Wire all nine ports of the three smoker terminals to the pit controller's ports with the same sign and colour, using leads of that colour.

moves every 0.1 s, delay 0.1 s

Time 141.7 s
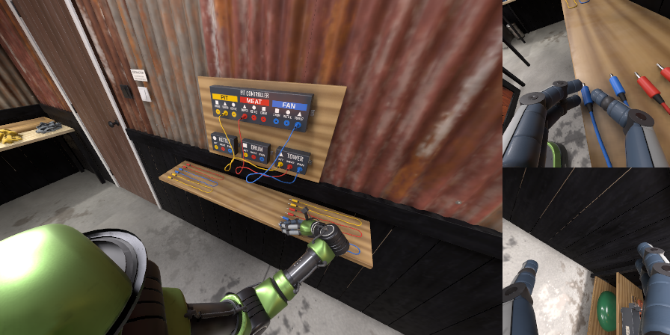C534 R590691277561547564567426491126t500425646i512574647m488574647e520644168 L533656368427549548565529570012t500515645i512487646m488486646e492649287 E527534

L497501497509500495500
L497501497509500495500
L498501497508500495500
L498501497507500496500
L498500497506500497500
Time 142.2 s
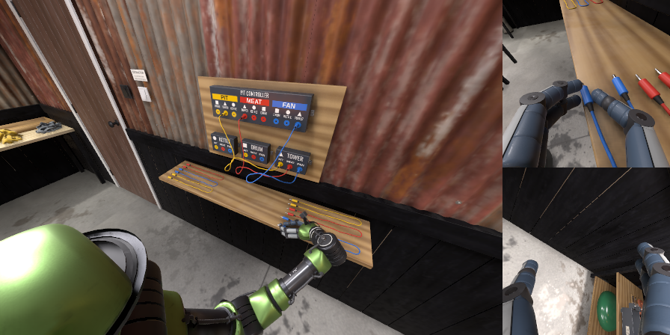C534 R590691277561547564567426491126t500425646i512574647m488574647e520644168 L532657366431547555568515572012t500516645i512487646m488486646e486652282 E527534

hold
Lt500499500
hold
hold
hold
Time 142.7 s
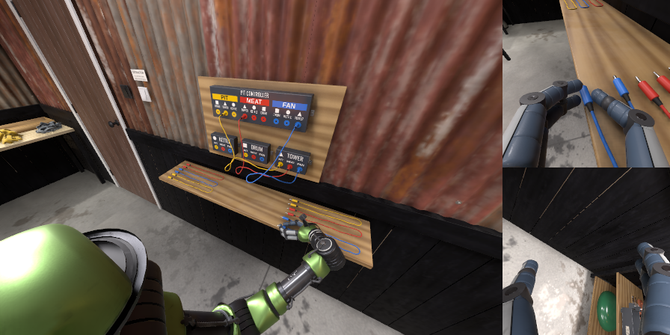C534 R590691277561547564567426491126t500425646i512574647m488574647e520644168 L532657366432546557568510573012t500515645i512487646m488486646e485653281 E527534

Lt500495500i500504500m500505500
hold
Lt500495500i500504500
Lt500500499i500505500m500500499
Lt500501499m500500499
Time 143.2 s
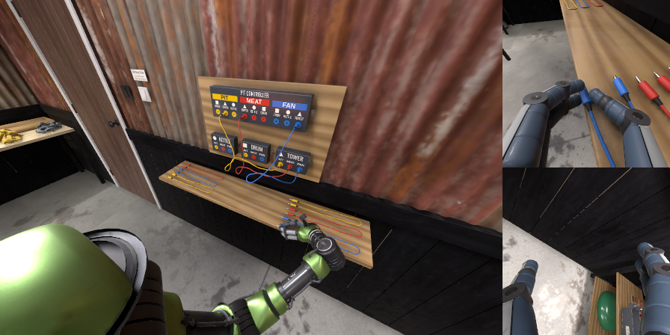C534 R590691277561547564567426491126t500425646i512574647m488574647e520644168 L532657366432546557568510573006t500512646i512490646m488488647e485653281 E527534

Li500505500
Lt500493497i500503498m500506498
Lt500481492i500511494m500515494
Lt500473485i500517490m500523490
Lt500474484i500517490m500526487
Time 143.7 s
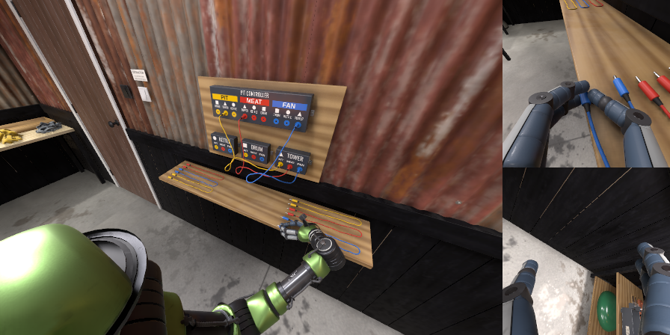C534 R590691277561547564567426491126t500425646i512574647m488574647e520644168 L532657366432546557568510573000t500509644i512497644m488487647e485653281 E527534

Lt500477486i500514492m500528485
Lt500480488m500530484
Lt500480489
hold
hold
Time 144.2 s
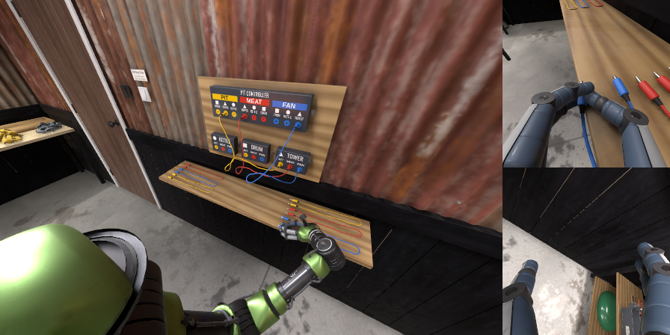C534 R590691277561547564567426491126t500425646i512574647m488574647e520644168 L532657366432546557568510573000t500505642i512501642m488486648e485653281 E527534

hold
L498486498500501500500
L495474498501503500500
L485470497503509500500
L474476497505515501500t500481489i500512493m500531483
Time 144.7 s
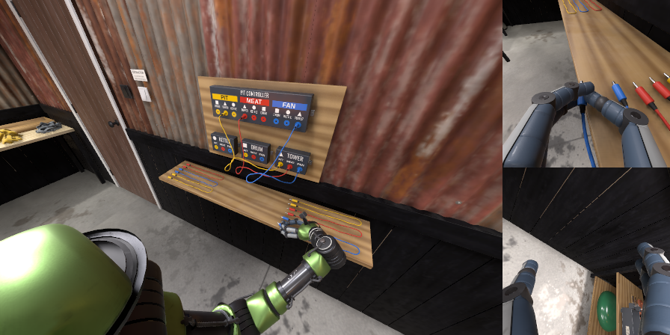C534 R590691277561547564567426491126t500425646i512574647m488574647e520644168 L531650365434546560571510570000t500505642i512501642m488486648e484654281 E527534

L466486497506520502500
L463493497507522502500
L462498498507523502500
L463499498507523502500
L463499499507523502500
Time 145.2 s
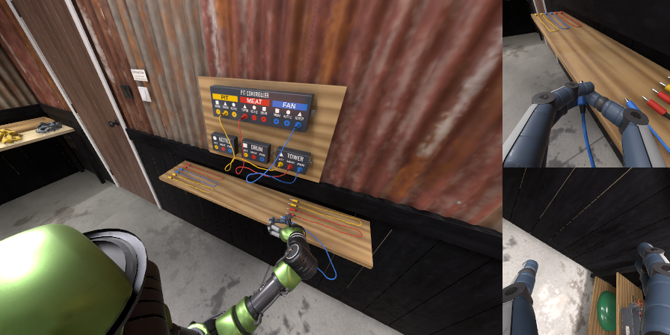C534 R590691277561547564567426491126t500425646i512574647m488574647e520645168 L517647365456538582589506545000t500505642i512501642m488486647e460661269 E527534

L463499499507523501500
L464496501506523501500
L465491504504523500500t500481490m500531482
L469483509501523500500
L474475514498523499500
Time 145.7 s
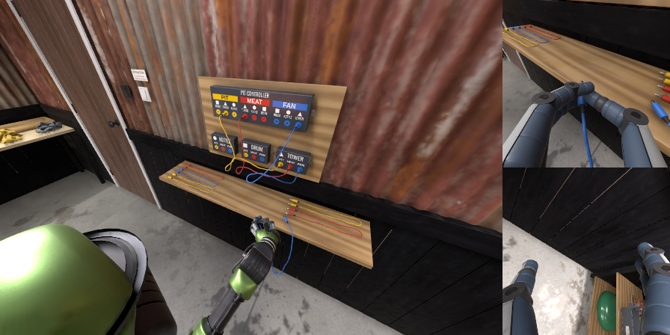C534 R590691277561547564566426491126t500425646i512574647m488574647e521645168 L504645367483532593599505516000t500505642i512501642m488486647e443660254 E527534

L481465520495522497500
L487456526492522496500
L491449530490522496500
L493447532488521497500t500482490m500532481
L493446532487521497500
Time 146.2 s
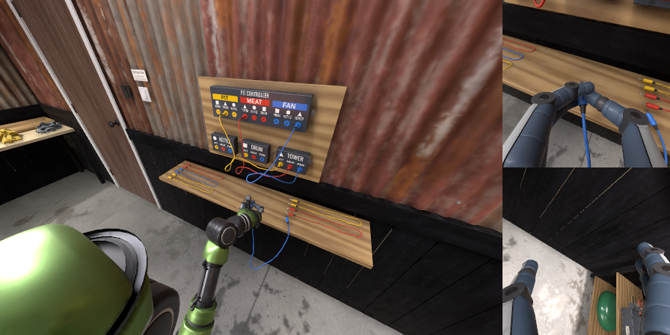C534 R590691277561547564567426491126t500425646i512574647m488574647e521644168 L497627378518542589598499480000t500506642i512502642m488487647e454661270 E527534

L492446533486520497500
L492446533486520497500
L492446533486520498500
L497450537489520498500
L503456542494519498500t500477486m500526487
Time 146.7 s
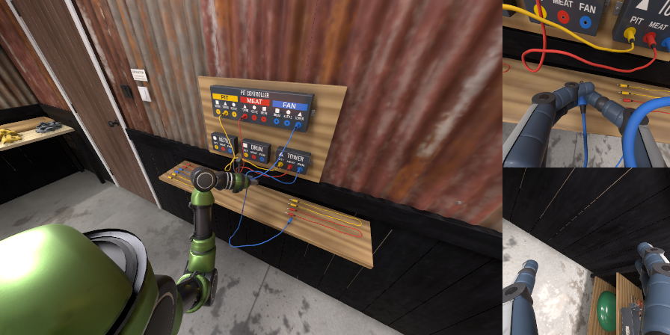C534 R590691277561547564566426491126t500425646i512574647m488574647e521644168 L495605392544557569588489453000t500506642i512502642m488487647e453646314 E527534

L512470547501516499500
L519484549507513499500
L523498547510510500500
L522507543511508500500
L517516532508505500500
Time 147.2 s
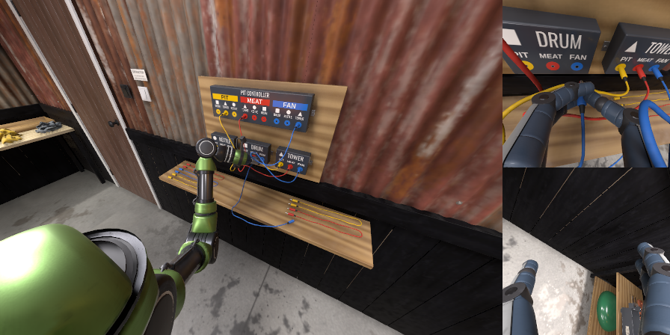C534 R590691276561547564566426491126t500425646i512574647m488574647e521644167 L502598413558552563577492436000t500505642i512502642m488486648e454633330 E527534

L512520520
L506517509
hold
hold
hold
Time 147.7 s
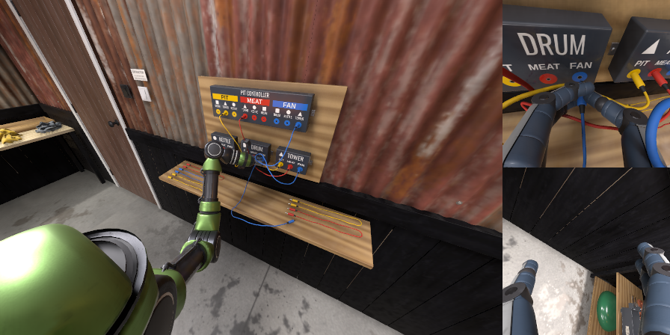C534 R590691276561547564566426491126t500425646i512574647m488574647e521644167 L505604418559550563575494434000t500505642i512502642m488486648e455634329 E527534

hold
hold
hold
L501499498
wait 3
L501498500499499501500
L502498500497498502500
L503498500495497502500
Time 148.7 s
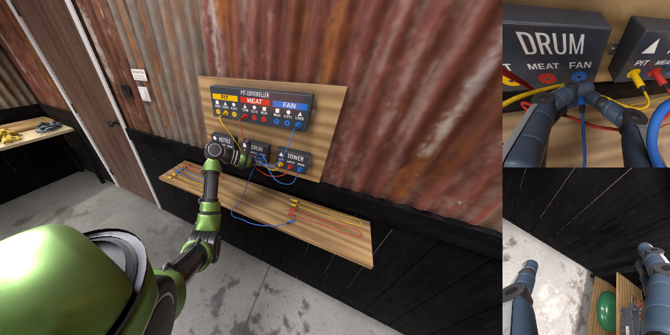C534 R590691276561547564566426491126t500425646i512574647m488574647e521644167 L505604418559550563576494435000t500505642i512502642m488486648e456633330 E527534

L503498500495497502500
L503498500495497503500
L503498501495497503500
L503498500495497503500
L502499500495498502500
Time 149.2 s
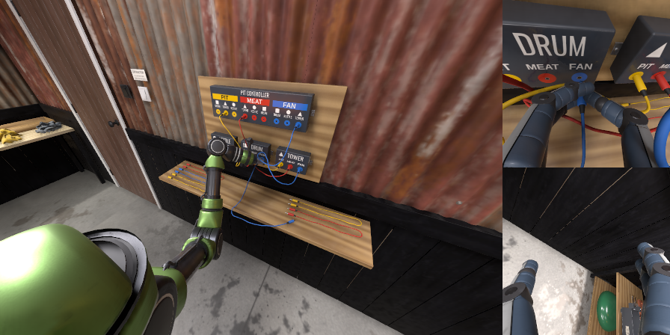C534 R590691276561547564566426491126t500425646i512574647m488574647e521644167 L506604419554557562578493438000t500505642i512502642m488486648e457631331 E527534

L502499501
L502499502498499501500
L502499503
L502499503
L503499503
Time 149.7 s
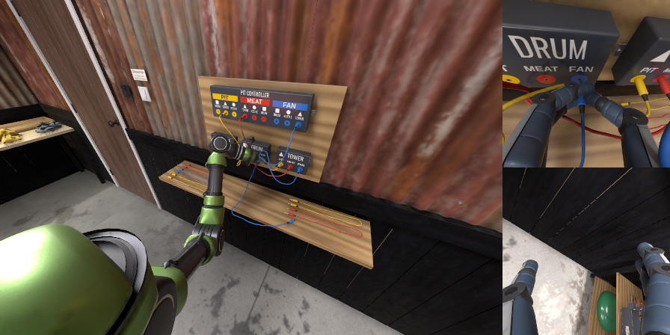C534 R590691276561547564566426491126t500425646i512574647m488574647e521644167 L507604420551561560580491441000t500505642i512502642m488486648e458629333 E527534

L503499503
hold
hold
hold
hold
